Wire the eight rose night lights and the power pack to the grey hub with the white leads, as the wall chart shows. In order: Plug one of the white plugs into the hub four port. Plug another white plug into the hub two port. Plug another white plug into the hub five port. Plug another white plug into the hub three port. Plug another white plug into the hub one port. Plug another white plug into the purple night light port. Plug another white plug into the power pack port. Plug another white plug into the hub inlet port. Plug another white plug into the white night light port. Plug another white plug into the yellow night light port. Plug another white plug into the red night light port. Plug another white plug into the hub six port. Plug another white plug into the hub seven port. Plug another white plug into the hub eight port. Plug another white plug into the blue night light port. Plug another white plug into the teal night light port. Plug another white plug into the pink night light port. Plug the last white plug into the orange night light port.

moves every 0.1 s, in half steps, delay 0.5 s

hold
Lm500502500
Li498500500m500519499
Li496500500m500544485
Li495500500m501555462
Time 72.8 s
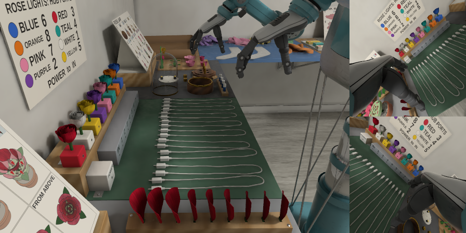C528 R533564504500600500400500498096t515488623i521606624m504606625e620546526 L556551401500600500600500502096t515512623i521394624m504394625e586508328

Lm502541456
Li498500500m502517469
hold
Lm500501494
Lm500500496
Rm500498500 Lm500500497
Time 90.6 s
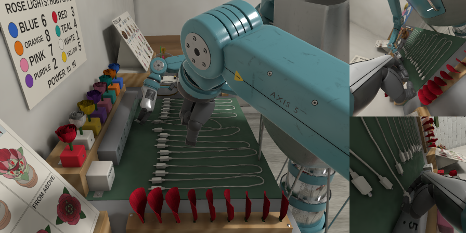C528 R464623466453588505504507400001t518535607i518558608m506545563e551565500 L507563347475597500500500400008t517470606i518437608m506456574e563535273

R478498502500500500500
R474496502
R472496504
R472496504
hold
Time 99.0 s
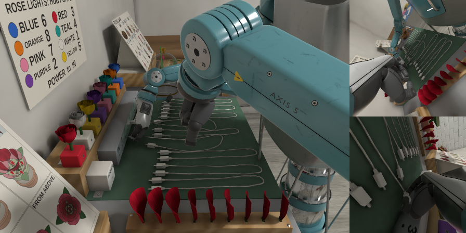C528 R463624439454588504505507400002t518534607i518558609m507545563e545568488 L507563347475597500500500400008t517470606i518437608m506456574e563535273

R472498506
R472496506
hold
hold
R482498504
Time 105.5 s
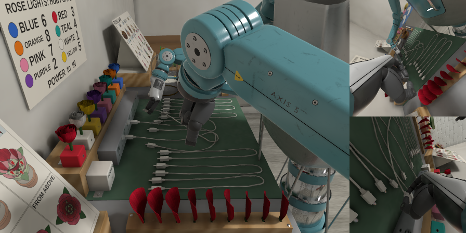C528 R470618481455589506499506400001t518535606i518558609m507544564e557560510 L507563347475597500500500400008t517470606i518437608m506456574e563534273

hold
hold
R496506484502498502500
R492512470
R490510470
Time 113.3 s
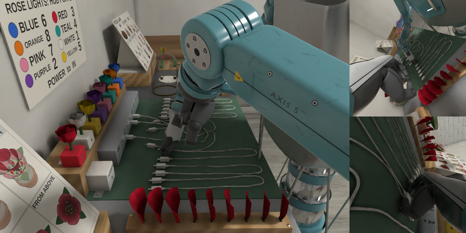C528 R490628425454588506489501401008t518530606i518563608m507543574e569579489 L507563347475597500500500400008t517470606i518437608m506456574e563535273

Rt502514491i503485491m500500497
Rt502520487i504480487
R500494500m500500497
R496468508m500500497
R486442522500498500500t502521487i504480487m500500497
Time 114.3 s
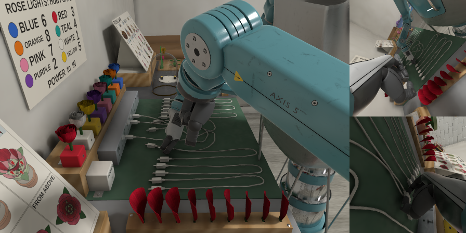C528 R490623426454588506489501401001t519534607i519558608m507543570e567577492 L507563347475597500500500400008t517470606i518437608m506456574e563535273

R439520575
R453528543
R468528516t502522486m500501499
R484518502
hold
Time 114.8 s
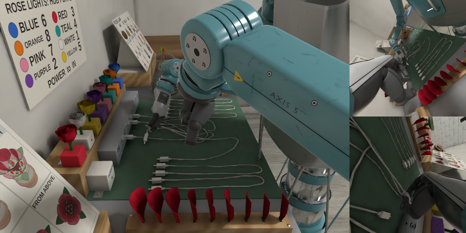C528 R475616449454588506498506400001t519534607i519557608m507543565e557567502 L507563347475597500500500400008t517470606i518437608m506456574e563535273

hold
hold
hold
hold
R494506484500492502500
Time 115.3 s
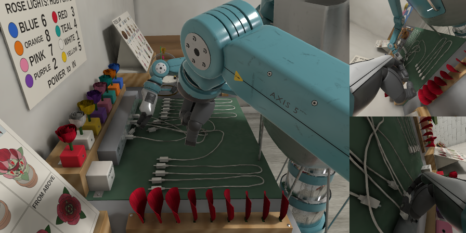C528 R466622457454589506499507400001t519534607i519557609m507544563e552566499 L507563347475597500500500400008t517470606i518437608m506456574e563535273

R490510468500484504500
R488508470
R486504484502496500500
R484502494
R482500498500500500500
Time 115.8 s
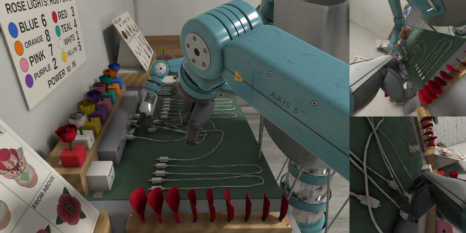C528 R466622457454588506499507400001t519534607i519557609m507544563e551567498 L507563347475597500500500400008t517470606i518437608m506456574e563535273

R480498498
R480498500
R478498500
R472498502
R472496502
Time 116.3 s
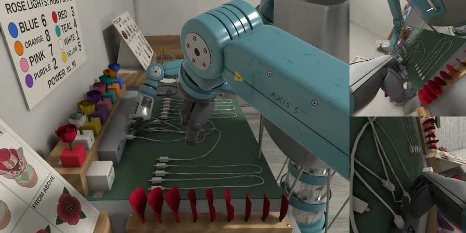C528 R462624452452588504506508400001t519534607i519557609m507544563e546566493 L507563347475597500500500400008t517470606i518437608m506456574e563535273

R470494502
hold
hold
hold
R492498502
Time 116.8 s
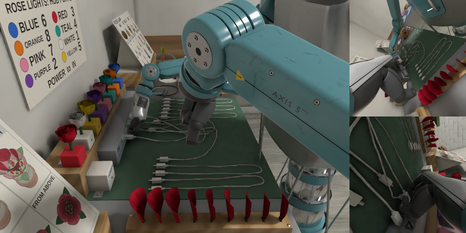C528 R458624452453588503506507400001t520534607i519557608m507544563e543565490 L507563347475597500500500400008t517470606i518437608m506456574e563535273

R502500500
R504500500
hold
hold
R500500500t499517490i503483489m500501500
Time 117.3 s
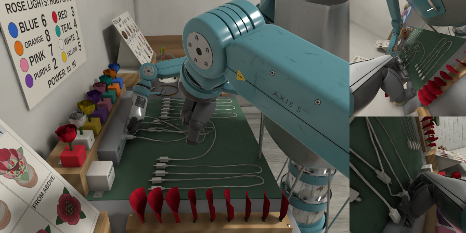C528 R457623452453588503506507400001t522534606i519557608m507544563e543565490 L507563347475597500500500400008t517470606i518437608m506456574e563535273

Rt500506497i501494497m500501500
R498500500t500499500i500501500m500499500
Rt500498500m500499500
Rt500497500i500502500
R504498500t500497501i500502500
R530486498t499496501i499506500m500500502
R560476487t498498499i499505499m500499506
R575474457498502500500t497500499i499503499m500499507
R575478423496502498500i500500499m500500506
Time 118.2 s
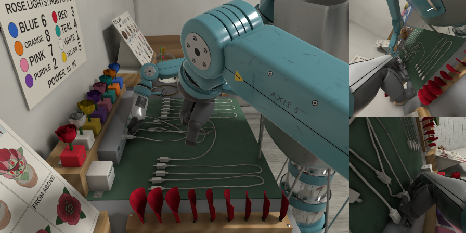C528 R458623452452588503506507400004t521533607i519559609m507544563e543565491 L507563347475597500500500400008t517470606i518437608m506456574e563535273

R563488397494504498500m499501505
R553494387494504498500m499501504
R549498383494504498500
R545498385494504498500
R541498395494504498500e513530438
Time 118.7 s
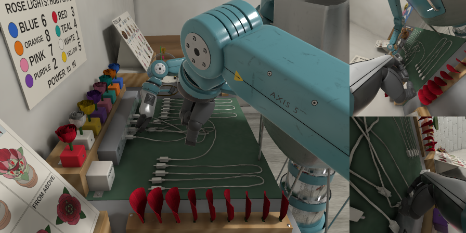C528 R470619446452588503505507400009t519530606i518564608m507543569e554569497 L507563347475597500500500400008t517470606i518437608m506456574e563535273

R535498412e513526442
R527498434m500500501
R517500456498500500500
R510500478
hold
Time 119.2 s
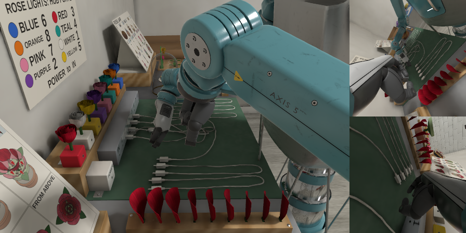C528 R483617417454589501501502400009t518530606i518564608m506544574e557577484 L507563347475597500500500400008t517470606i518437608m506456574e563535273

hold
R500500500
hold
hold
R516512498
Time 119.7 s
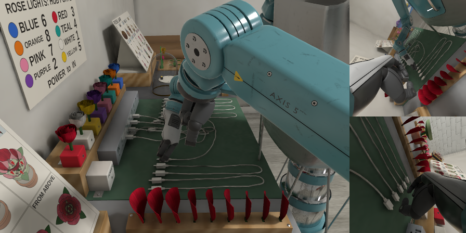C528 R489617404454589500500500400008t518530606i518564608m506544574e559579477 L507563347475597500500500400008t517470606i518437608m506456574e563535273

R534524498500502500500
R540532497
R532536500502502500500
R520538500
R508534500
R492520500
R480506500
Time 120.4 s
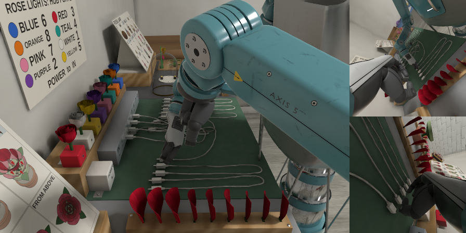C528 R493620403454589500500500400008t518530606i518564608m506544574e563581478 L507563347475597500500500400008t517470606i518437608m506456574e563535273

R472500500
R472500500
R472498500
R476500500
R484500500
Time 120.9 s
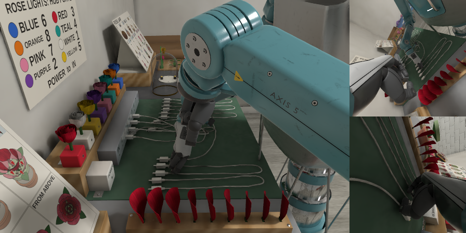C528 R495628403454589501499501400008t518530606i518564608m506544574e565581477 L507563347475597500500500400008t517470606i518437608m506456574e563535273

hold
hold
hold
Rt499505500i500495500
hold
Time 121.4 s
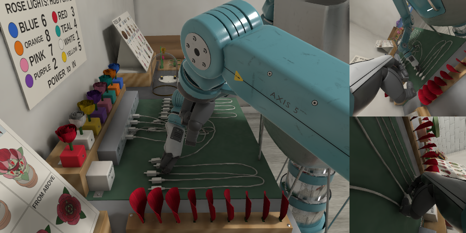C528 R489628403454589501499500400008t518530606i518564608m506544574e560580476 L507563347475597500500500400008t517470606i518437608m506456574e563535273

Rt500504500i500495500
Ri501495500
Rt501501498i501496498m500500499
Rt501510494i502488493m500500497
Rt503518489i504482488
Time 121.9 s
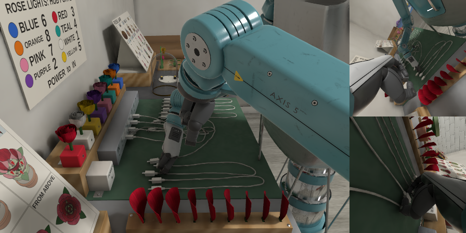C528 R488628403454589501499500400005t517532607i518562608m506544574e560580476 L507563347475597500500500400008t517470606i518437608m506456574e563535273

Rt502520488i504481487m500500497
R498484504m500500497
R494456508t502520488i504480487m500500497
R480442530m500500497
R461450563504500500500i504480486m500500497
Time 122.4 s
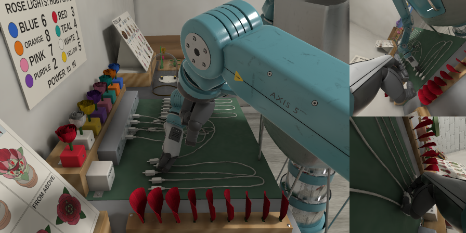C528 R489628403454589501499500400002t518534606i518558608m506544572e560580476 L507563347475597500500500400008t517470606i518437608m506456574e563535273

R443468587508500500500
R435484597508500500500t503520487m500500497e469470540
R435502591506500500500e472472528
R439514573504500500500m500500497e472478514
R449522549
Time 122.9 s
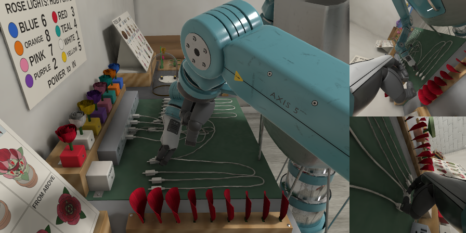C528 R486619408454589501499501400001t518535606i519558609m506544568e556577481 L507563347475597500500500400008t517470606i518437608m506456574e563535273

R464528522t501521487m500501499
R478522504
hold
R498504500
hold
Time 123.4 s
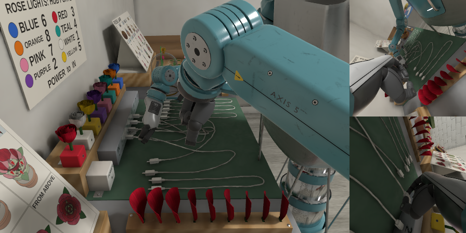C528 R470618430454589506499506400001t519534607i518558608m506544564e549571487 L507563347475597500500500400008t517470606i518437608m506456574e563535273

hold
hold
R498506482502492498500
R494510468502486498500
R488508470
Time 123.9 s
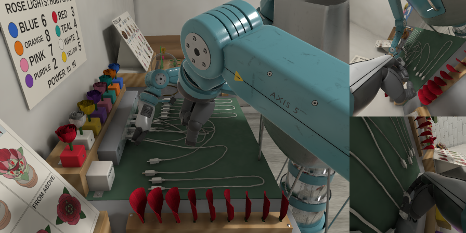C528 R465622431454588506499506400002t518534607i518558609m506545563e547570486 L507563347475597500500500400008t517470606i518437608m506456574e563535273

R486504484
R486500494
R482498498
R480500500
R480500500
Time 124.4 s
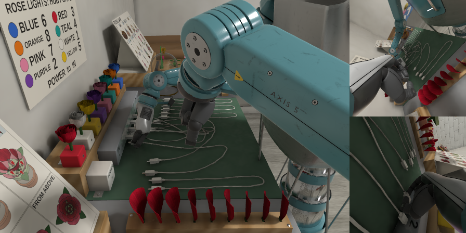C528 R465623427454589504505507400002t518535607i518558609m506545563e544570482 L507563347475597500500500400008t517470606i518437608m506456574e563535273

R478498502
R474496504500500500500
R472496504
R470496504
hold
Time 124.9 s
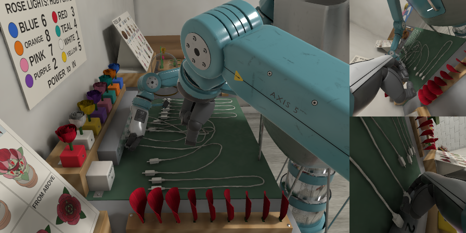C528 R461624426455589504505507400002t518534607i518558608m506545563e540568478 L507563347475597500500500400008t517470606i518437608m506456574e563535273

hold
hold
R492498504
R502500502
R504500502
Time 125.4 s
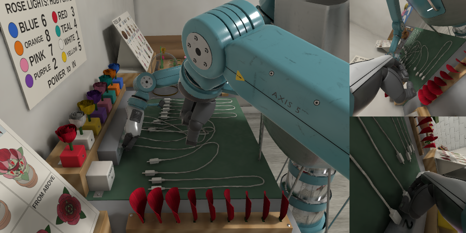C528 R458624426456590504506507400002t521534606i518558608m506545563e538566476 L508563347475597500500500400008t517470606i518437608m506456574e563535273

hold
hold
Rt500516491i503484490
R500500500t500506497i501494497
Rt500499500i499500500
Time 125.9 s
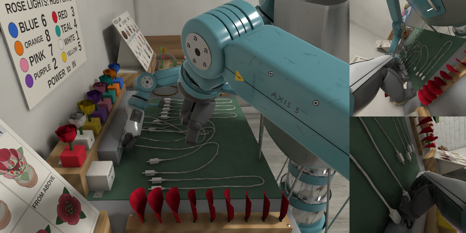C528 R458623426454589504505507400002t520535607i518558608m506545563e539567477 L507563347475597500500500400008t517470606i518437608m506456574e563535273

Rt500498500i499501500
Rt501497501i500502500
R502498502t501497500i500503500
R524488504t500496500i499504499
R548476509t500498499
